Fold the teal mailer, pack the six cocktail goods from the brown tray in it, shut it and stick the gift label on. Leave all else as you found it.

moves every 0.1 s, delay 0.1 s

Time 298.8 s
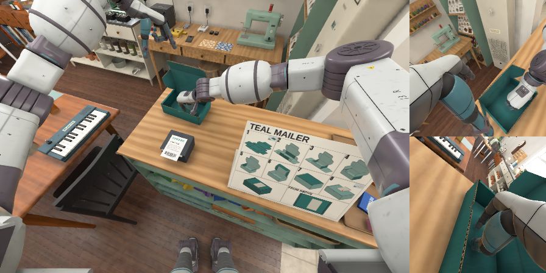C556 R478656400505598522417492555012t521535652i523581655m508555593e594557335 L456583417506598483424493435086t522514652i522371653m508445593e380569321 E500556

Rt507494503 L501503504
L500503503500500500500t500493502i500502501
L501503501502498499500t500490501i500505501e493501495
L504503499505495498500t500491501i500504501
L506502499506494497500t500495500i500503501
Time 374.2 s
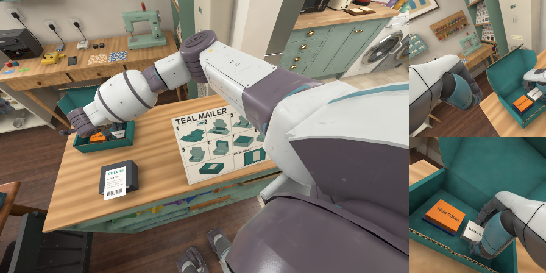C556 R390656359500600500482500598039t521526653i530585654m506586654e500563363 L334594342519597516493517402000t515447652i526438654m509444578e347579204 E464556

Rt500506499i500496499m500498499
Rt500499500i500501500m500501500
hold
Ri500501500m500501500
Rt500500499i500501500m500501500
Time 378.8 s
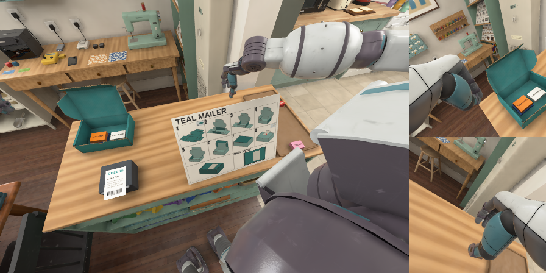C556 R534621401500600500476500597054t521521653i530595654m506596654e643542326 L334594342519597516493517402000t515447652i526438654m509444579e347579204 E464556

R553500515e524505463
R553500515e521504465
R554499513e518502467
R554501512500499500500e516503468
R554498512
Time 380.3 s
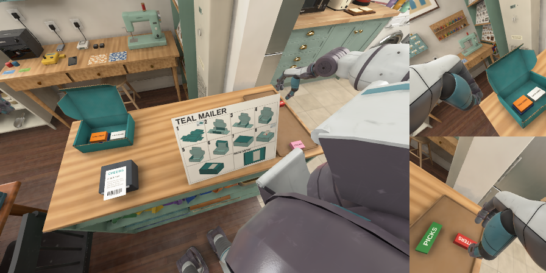C556 R608636410500600499473500596054t521521653i530595654m506596654e662545287 L334594342519597516493517402000t515447652i526438654m509444579e347579204 E464556

hold
hold
hold
R501510500502499501500
R502521499503498501500
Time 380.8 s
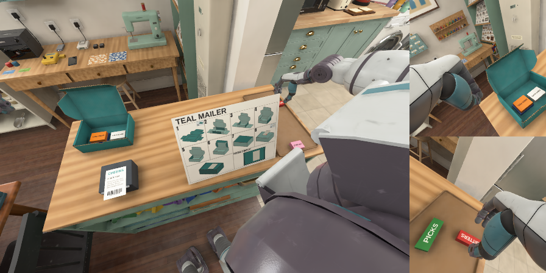C556 R608641410500600500473500596054t521521653i530595654m506596654e662546288 L334594342519597516493517402000t515447652i526438654m509444578e347579205 E464556

R502526499
R501522500
R500518500501500500500
R499515499e498505504
R500512499e499504502
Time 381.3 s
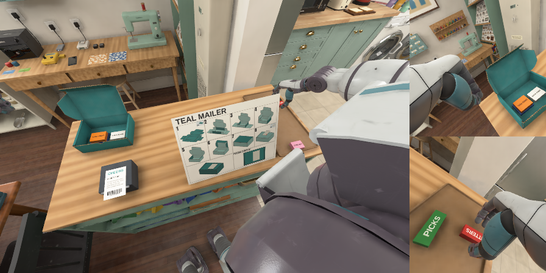C556 R609652410499600503471497596054t521521653i530595654m506596654e661546291 L334594342519597516493517402000t515447652i526438654m509444578e347579204 E464556

R500509500e499504502
R500504501
hold
hold
hold
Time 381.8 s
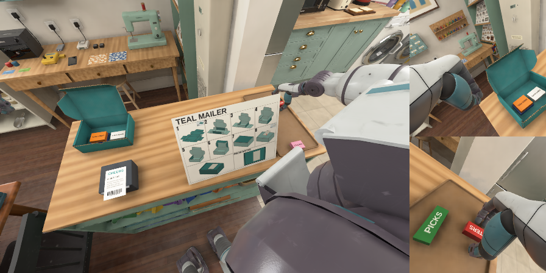C556 R609655409499600503471497596054t521521653i530595654m506596654e661547292 L334594342519597516493517402000t515447652i526438654m509444578e347579204 E464556

Rt500503500i500497500m500497500
Rt500507500i500493500m500493500
Rt500510500i500490500m500490500
Rt500511500i500489500m500489500
Rt500510500i500489500m500489500
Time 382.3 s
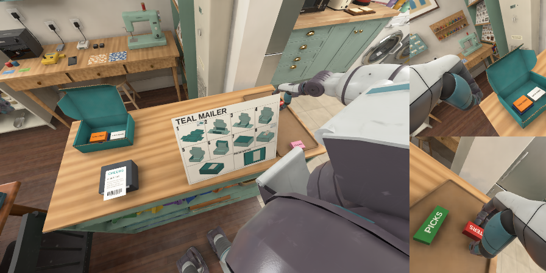C556 R609655409499600503471497596039t521528653i530587654m506587654e661547292 L334594342519597516493517402000t515447652i526438654m509444578e347579204 E464556

Rt500509500i500495500m500494500
Rt500504500i500495500m500495500
Rt501502499i500498499m500499499
Rt501510497i499492498m500496498
Rt502519494i499487496m500494497
R500498500t502522494i499486496m500493498
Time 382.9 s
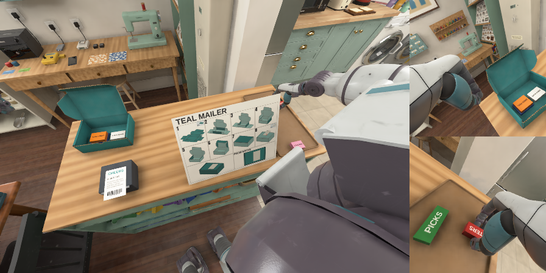C556 R609655409499600503471497596024t521535653i530579654m506579654e661547292 L334594342519597516493517402000t515447652i526438654m509444578e347579204 E464556

R500494500i500485496m501492498
R500488500t502521494
R500481500i500485495
R500481500
R500489500
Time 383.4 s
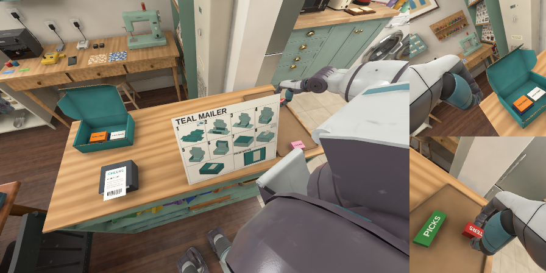C556 R609649409499600503472497596023t521535653i530578655m506579654e661546290 L334593342519597516493517402000t515447652i526438654m509444578e347579204 E464556

hold
hold
hold
hold
R498482500e502500493
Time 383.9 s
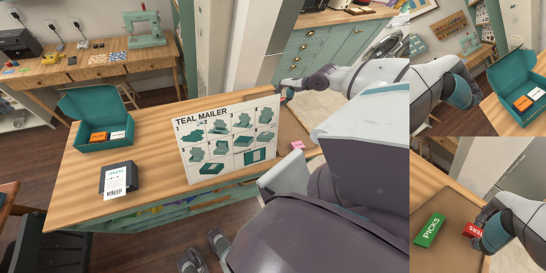C556 R609648409499600503471497596023t521535653i530578654m506579654e662546289 L334594342519597516493517402000t515447652i526438654m509444578e347579204 E464556

R495463500e504500487
R487452501e504498488
R478452502e501497498
R466463504499500500500e497498510
R454475506e494500520
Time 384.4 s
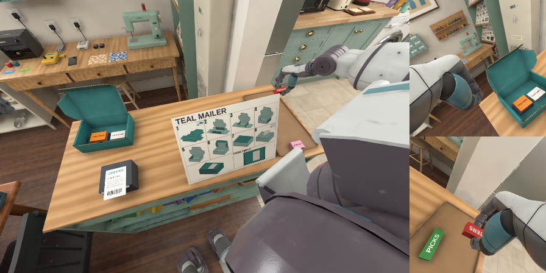C556 R602628411499600504472496596023t521535653i530578654m506579654e662545286 L334594342519597516493517402000t515447652i526438654m509444579e347579205 E464556

R447487504e492501525
R445492499499501500500e490500528
R445496493e489500528
R445496491500501500500e489501527
R445498489
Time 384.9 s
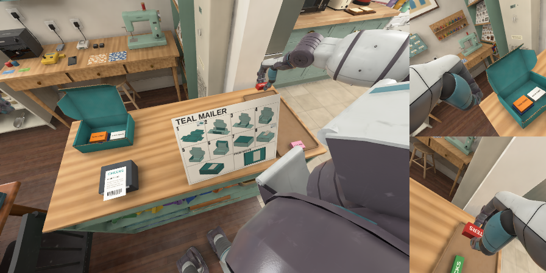C556 R574622410499600502473498596023t521535653i530578654m506579654e659545298 L334594342519597516493517402000t515447652i526438654m509444578e347579204 E464556

R445498488
R446499487500501500500
R446499486
R446499485499501500500
R446498484
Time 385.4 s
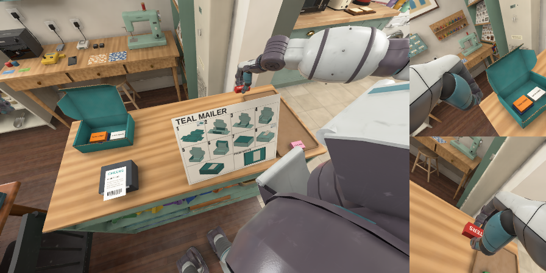C556 R545621403499600502474497597023t521535653i530578654m506579654e651544315 L334594342519597516493517402000t515447652i526438654m509444578e347579204 E464556

R446499484
R447499484500501500500
R447499484
R446499484e460493541
R446500483499501499500
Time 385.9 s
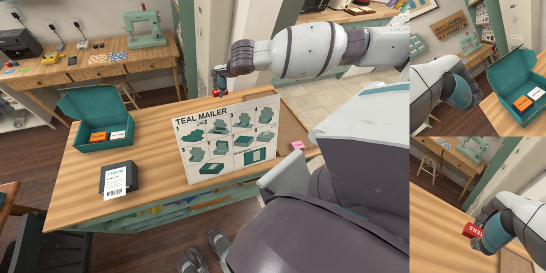C556 R517621395499600502476498597023t521535653i530578654m506579654e635542336 L334593342519597516493517402000t515447652i526438654m509444578e347579204 E464556

R447498483
R447500482
R447500482500501500500
R448499482e447496531
R448499481e444495528
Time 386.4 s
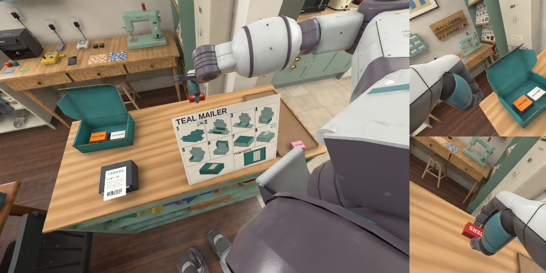C556 R488620386500600501478499598023t521535653i530578654m506579654e611539356 L334593342519597516493517402000t515447652i526438654m509444578e347579204 E464556

R447499481500501500500e442496526
R448501480e440500523
R447500481e440501519
R447498481500501500500e440500516
R448499480e439500512
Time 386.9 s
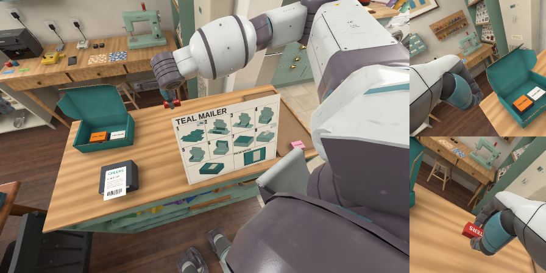C556 R460620377500600501479499598023t521535653i530578654m506579654e580538370 L334594342519597516493517402000t515447652i526438654m509444579e347579204 E464556

R449500479e440502509
R448499479500501500500e441502505
R449501478e440503502
R448500478e442502499
R449500478e443504496
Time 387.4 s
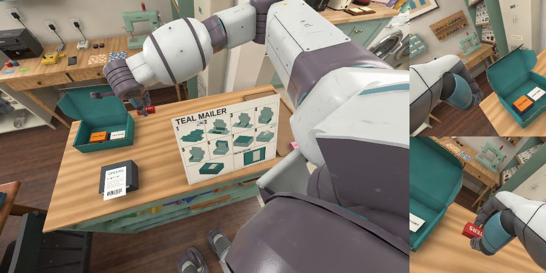C556 R432620366500600500481500598023t521535653i530578654m506579654e547539375 L334593342519597516493517402000t515447652i526438654m509444578e347579204 E464556

R449500479e444504493
R449500479e445504491
R449501479e446505488
R448502480e447505485
R447503481500500501500e448505482
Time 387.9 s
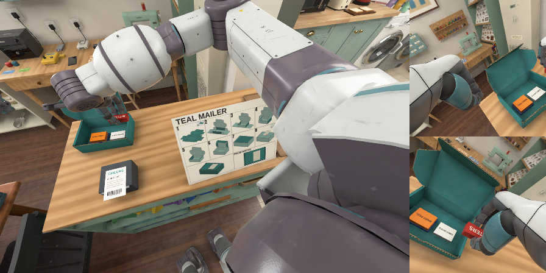C556 R405621355500600500481500598023t521535653i530578654m506579654e517541371 L334594342519597516493517402000t515447652i526438654m509444579e347579204 E464556

R447505483e450507480
R447508486e452510479
R448511492e455511477
R456522504e464515480
R465531515e474519483
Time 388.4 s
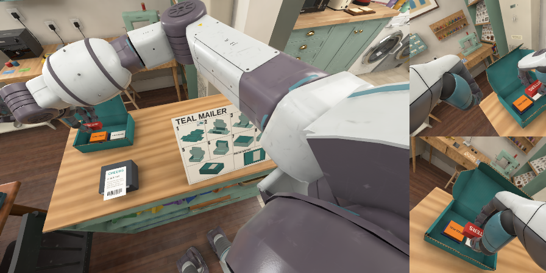C556 R377625349501600499482501598023t521535653i530578654m506579654e491545361 L334594342519597516493517402000t515447652i526438654m509444579e347579204 E464556

R478539517e484524488
R488540513e491524491
R495535508e496520494
R499527503e498516496
R500519501e499511498
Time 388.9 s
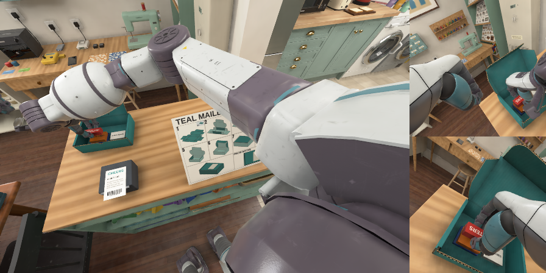C556 R367644355500600500482501598023t521535653i530578654m506579654e481556354 L334594342519597516493517402000t515447652i526438654m509444579e347579204 E464556

R501514500
R501507501
R501502501t502516496i499490497m500494498
Rt501506499i500497499m500498499
R500501500t500499500i500501500m500501500
